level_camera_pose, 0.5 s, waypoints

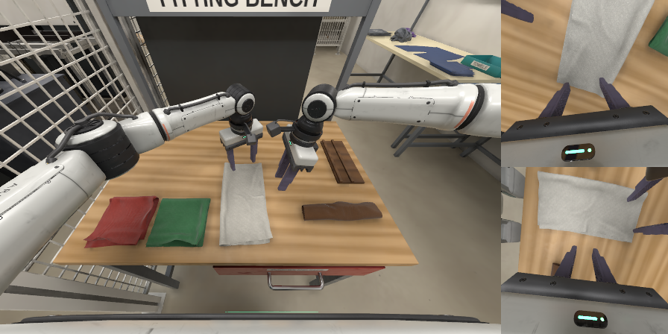R 96 423 315, -17 98 -2, -7 1 100, 39. L -28 463 430, -1 100 8, -88 3 -48, 74. Base. Head 0 49. Camera 1373, 0 75 66, 100 0 0
R524606329483598498493501600039 L493616357499600508412503452074 B500500500 E500500

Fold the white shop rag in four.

R519609341483598499494500600039 L485614357504600497438500422057
